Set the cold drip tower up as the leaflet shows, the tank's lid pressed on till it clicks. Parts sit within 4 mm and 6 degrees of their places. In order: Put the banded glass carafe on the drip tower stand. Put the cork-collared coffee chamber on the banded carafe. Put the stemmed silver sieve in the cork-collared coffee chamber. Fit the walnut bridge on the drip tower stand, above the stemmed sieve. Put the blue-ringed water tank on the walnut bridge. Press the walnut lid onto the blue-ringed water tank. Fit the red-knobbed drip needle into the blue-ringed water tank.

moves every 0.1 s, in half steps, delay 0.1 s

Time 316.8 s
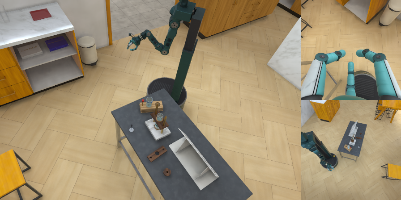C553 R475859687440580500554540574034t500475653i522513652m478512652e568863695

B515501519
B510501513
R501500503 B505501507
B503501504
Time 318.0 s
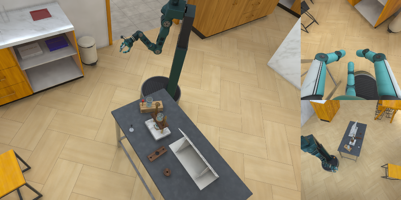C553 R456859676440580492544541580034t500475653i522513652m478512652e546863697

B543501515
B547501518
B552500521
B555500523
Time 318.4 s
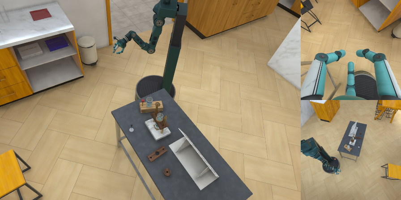C553 R436859669441580487537541584034t500475653i522513652m478512652e525863697

B558501527
R499500497 B561501531
B564501531
B567501534
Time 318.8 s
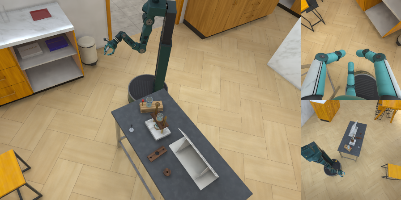C553 R415859660443580482530540586034t500475653i522513652m478512652e499863695

B568501536
B570501538
B572501540
B573502542
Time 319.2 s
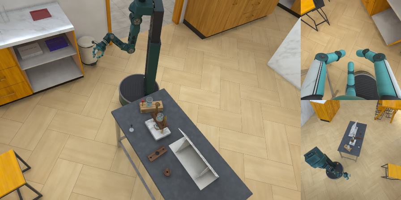C553 R390859646445580476520541589034t500475653i522513652m478512652e468863690

B573502543
B574502542
B575502542
B574502543
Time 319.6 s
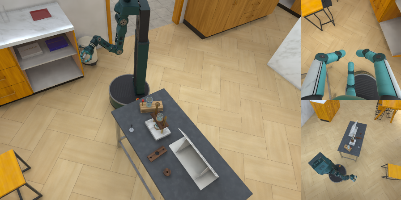C553 R365859627448580469509541591034t500475653i522513652m478512652e437863681

B573503542
B573503542
B571502539
B568502537
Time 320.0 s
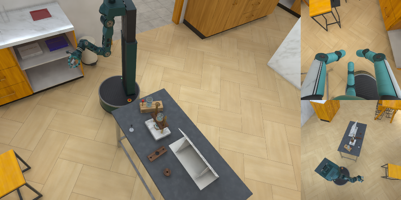C553 R340859602453580462496540591034t500475653i522513652m478512652e408863668

B567502538
B565502537
B562502535
B559502533
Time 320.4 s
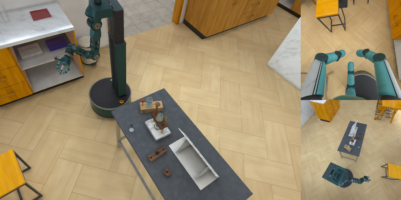C553 R326859583457580458487540590034t500475653i522513652m478512652e384863653

B556502531
B552502528
B549502526
B545501524
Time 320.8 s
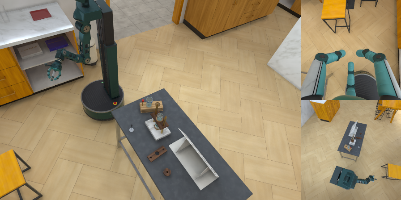C553 R312859561462580454477540589034t500475653i522513652m478512652e365863639

B540501521
B535501519
B531501517
R501498503 B526501514
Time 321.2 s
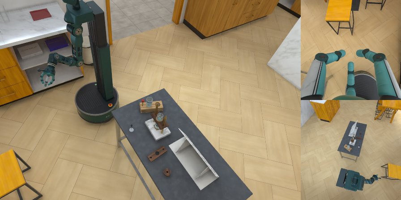C553 R306859549465580452472540587034t500475653i522513652m478512652e353863629

B521501511
B516501508
B512501506
B506500504
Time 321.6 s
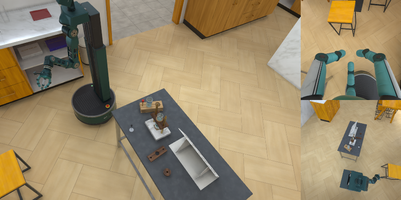C553 R302859542466580451470540586034t500475653i522513652m478512652e348863623

hold
hold
B500500500
B502500502
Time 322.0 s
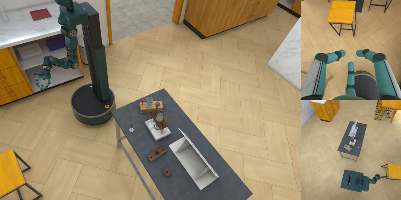C553 R302859541466580450469540586034t500475653i522513652m478512652e348863623

B506500507
B510500513
B515500518
B519500523
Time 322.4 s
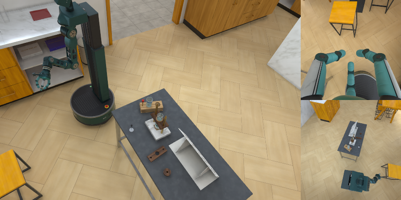C553 R302859537468580449467541585034t500475653i522513652m478512652e345863620

B523501527
B527501532
R501500498 B532501536
B536501541
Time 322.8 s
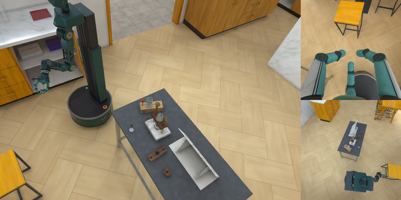C553 R304859525472580447459541582034t500475653i522513652m478512652e339863610

B539502547
B543502553
B546502556
R501502498 B549503559
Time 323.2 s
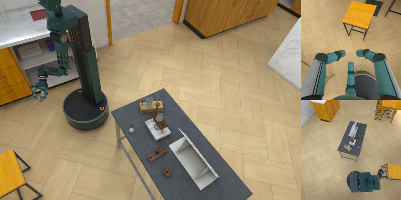C553 R309859504481580443448541575034t500475653i522513652m478512652e331863592

B552503565
B555503567
B558504571
B560504574
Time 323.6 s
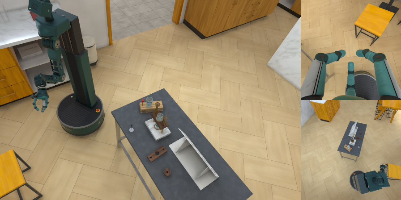C553 R321859479492580440434541563034t500475653i522513652m478512652e325863569

R503500499 B563505576
B564505578
B566505580
B567505581
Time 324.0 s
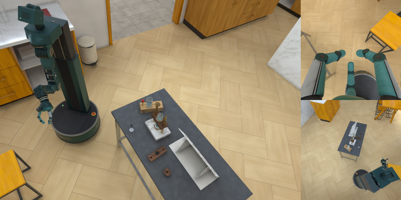C553 R345859449509580441419541543034t500475653i522513652m478512652e324863540

B568506583
B569506584
B570506584
B569506584
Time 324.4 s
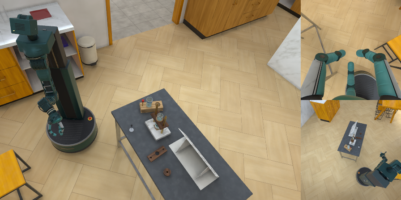C553 R371859430522580444412541524034t500475653i522513652m478512652e331863510

B569506584
B569506583
B568506582
B568506582
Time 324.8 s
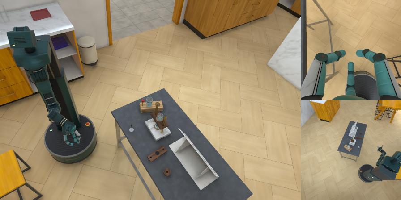C553 R405859416535580452409541500034t500475653i522513652m478512652e345863483

B567506579
B565506577
B563505574
B561505571
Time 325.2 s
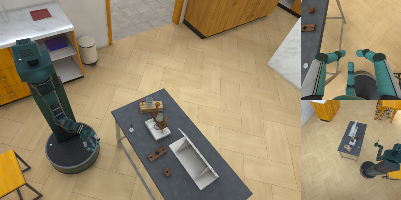C553 R440859411546580462411540477034t500475653i522513652m478512652e365863461

B558505568
B555504564
B553504560
B551503557
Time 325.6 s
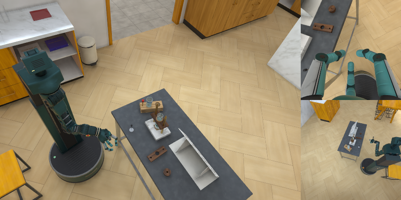C553 R470859414553580473419540458034t500475653i522513652m478512652e386863447

B547503553
B544503549
B540502544
B537502538
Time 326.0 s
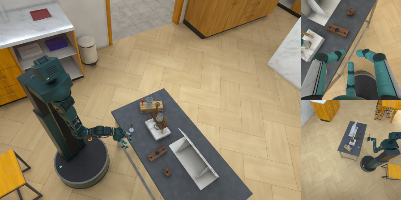C553 R497859422558580484428540443034t500475653i522513652m478512652e404863439

B533501535
R498500499 B529501530
B524501525
B520500520
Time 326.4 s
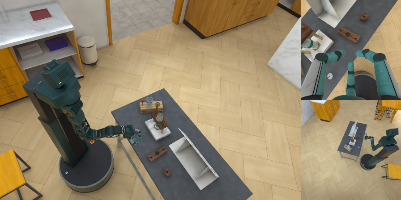C553 R510859428559580490434540436034t500475653i522513652m478512652e417863436

B516500515
R498498499 B512500513
B508500509
hold
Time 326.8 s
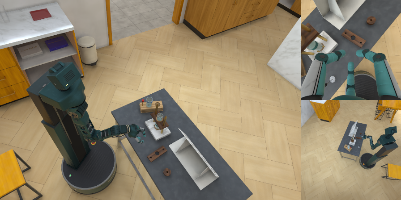C553 R516859431559580493437540433034t500475653i522513652m478512652e422863434

hold
hold
hold
hold
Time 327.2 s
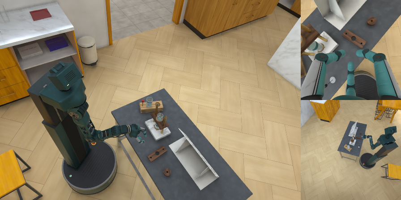C553 R516859431560580493438541433034t500475653i522513652m478512652e423863434

hold
hold
hold
R490508518500494508500
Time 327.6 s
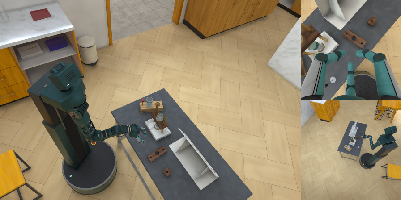C553 R517859431560580493438540433034t500475653i522513652m478512652e423863434

R481516540497488516500
R475524561497484524500
R469530572497480530500
R463532579496476534500
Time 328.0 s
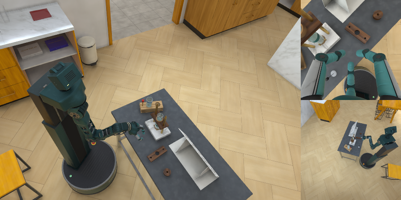C553 R512864441548587496439531427034t500475653i522513652m478512652e425863436

R462532582497474537500
R461534584497474537500
R462534582497476537500
R465532579498476535500
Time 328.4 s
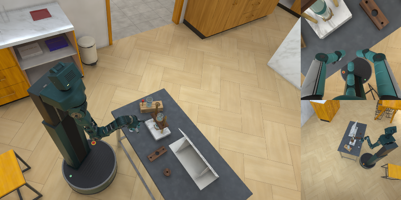C553 R503871459524597500449512415034t500475653i522513652m478513652e432862440

R467528572499478531500
R471522558499484525500
R481516542500488519500
R489510522
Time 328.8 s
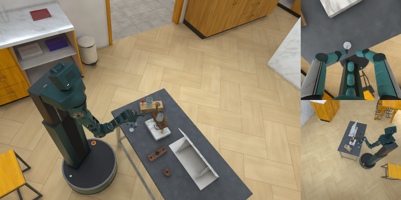C553 R495878475501600499461500408034t500475653i522513652m478513652e437860444

R498502508501498503500
R500500500
hold
hold
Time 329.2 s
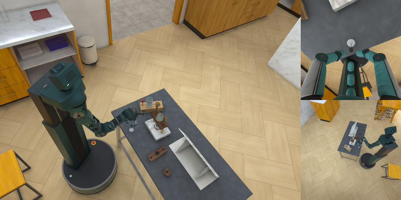C553 R494878475500600500462500408034t500475653i522513652m478513652e437860444

hold
R501526498
R501550498t500504500i498499500m502499500
R501552498t500506500i496498500m504498500
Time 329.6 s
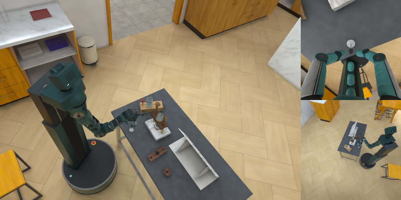C553 R495883475500600500462500408033t500476653i522512652m478512652e434861443

R501540498t500506500
R501522498t500505500i496498500m504498500
Ri496498500m504498500
Rt500503499i497498499m503498499
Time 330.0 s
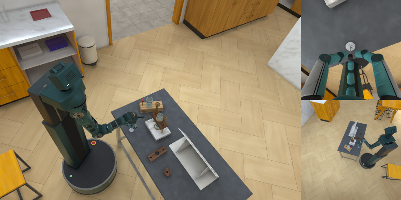C553 R495889475500600500462500408022t500482653i517510652m483510653e432862442

Rt500510495i489493494m512493494
Rt500505500i497498500m504498500
hold
Rt500503499i496498499m504497498
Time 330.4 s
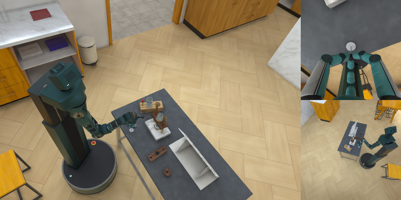C553 R495889475500600500462500408012t500487652i513508652m487507652e432862442

Rt500512492i483490489m517490488
Rt500521485i473485478m527485478
Ri474485479
Rt500519488m524486481
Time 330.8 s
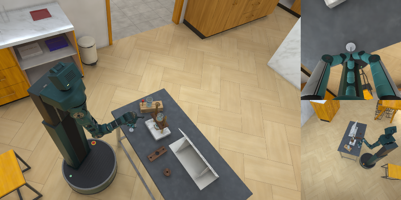C553 R495889475500600500462500408007t500490650i511506650m490506650e432862442

Ri475486481
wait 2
R500478500
R506452502
R525436508500496500500
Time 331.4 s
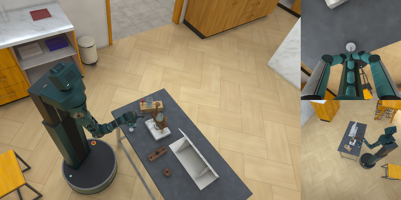C553 R495884475500600500462500408007t500490650i511506650m490506650e434861443

R546430512500494500500
R564426516500494500500
R572426518500494500500
R573426523503494499500
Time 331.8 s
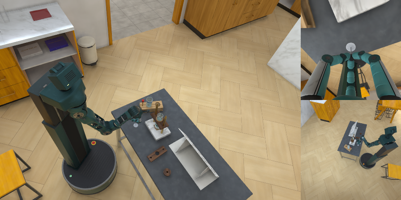C553 R508868478500600500466500406007t500490650i511506650m490506650e453853448

R571424526503496499500
R569422526503496499500
R566420523505498497500
R564416516507500498500
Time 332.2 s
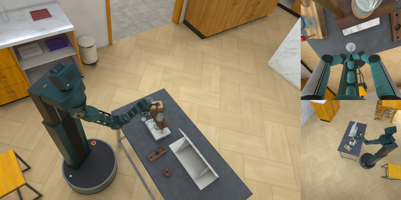C553 R523851484501600503469503405007t500490650i511506650m490506650e470839453

R562414509507498498500
R566418502505490497500
R571430495501480498500t500518489i474486480m524487482
R573448489497472497500
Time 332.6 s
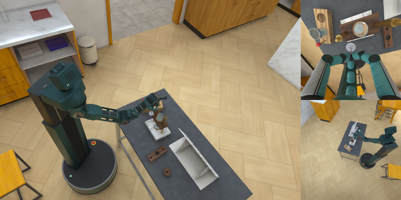C553 R538834485501600505476506403007t500490650i511506650m490506650e484821453

R567468487492468498500m524487482
R556486488490472497500m524487482
R545500491492478498500m524488482
R523516494496486499500m524488482
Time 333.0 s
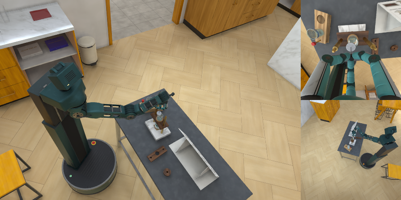C553 R550830482502600500497500400007t500490650i511506650m490506650e492804453

R508526496m524488482
R501520498m525488482
R500506500501500498500m525488482
Rm525488482
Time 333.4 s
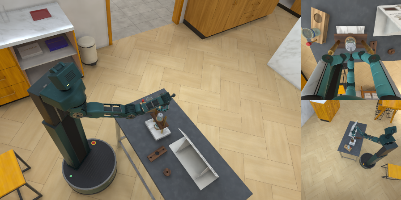C553 R551834482502600499499499400007t500490650i511506650m490506650e492804453

Rm525488482
R498502499m525488482
R498506499m525488482
R497508501503500499500m525488482
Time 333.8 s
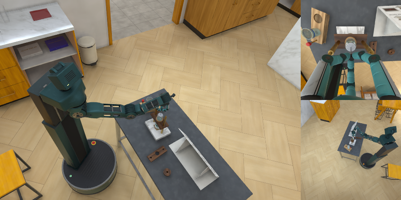C553 R551834482502600499500499400007t500490650i511506650m490506650e491805452

R499510502m525488482
R500510500m525488482
R500512500i474486479m525488482
R500512500m525488482
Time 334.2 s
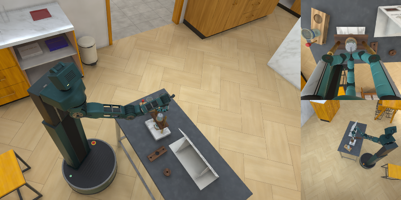C553 R551837482503600501500501400007t500490650i511506650m490506650e491807452

R500510500m525488482
Rm525488483
Rm525488483
Rm525488483
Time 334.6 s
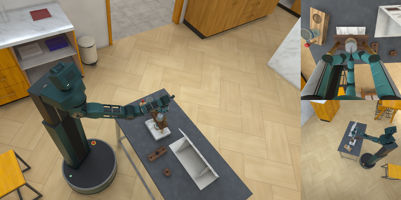C553 R551838482503600501500501400007t500490650i511506650m490506650e491808452

Rm525488482
R498504499m525488482
R500518500i474486479m525489482
R500532500i474486479m525489482
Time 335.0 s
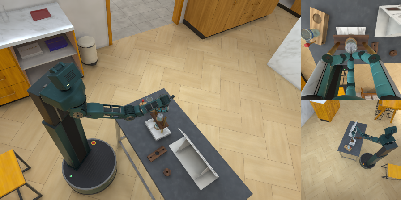C553 R551840482503600501500501400007t500490650i511506650m490506650e490809452

R500540500i474486479m525489482
R500542500i474486479m525489482
R500540500i474486479m525489482
R498534499i474486479m525489482
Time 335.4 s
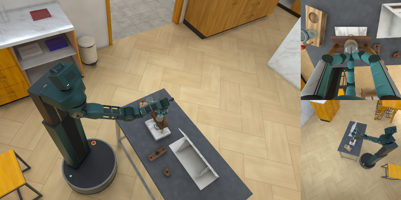C553 R551849482503600501500501400007t500490650i511506650m490506650e488813452

R501522498501500498500i474486479m525489482
R501514498i474486479m525489482
R500510500i474486479m525489482
R500508500i474486479m525489482
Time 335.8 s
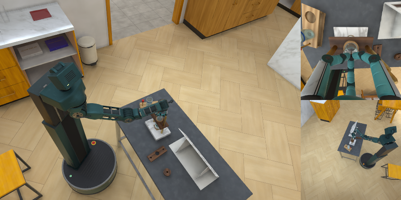C553 R551853482504600501500501400007t500490650i511506650m490506650e487815451

Ri474486479m525489482
Ri474486479m525489482
Ri474486479m525489482
Ri474486479m525489482
Rt500512494i482490488m517493490
Rt500503499i495497498m504498498
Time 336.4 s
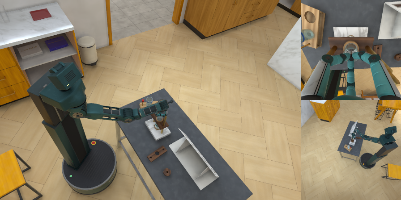C553 R551853482504600501500501400007t500489650i511507650m490506650e487816451

Rt500499500i501500500m499500500
Rt500499500m499501500
Rt500498499i501501499m499501499
Rt500498500i501501500m498501500
hold
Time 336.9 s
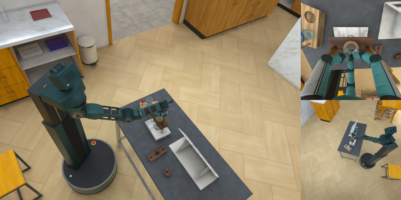C553 R551853482504600501500501400012t500487650i514508650m488507650e487816451

Rt500499500i501501500
R500492500t500498500
R500468500t500496501i502501501m497502501
R497446497501504498500t500495502i502501502m496502502
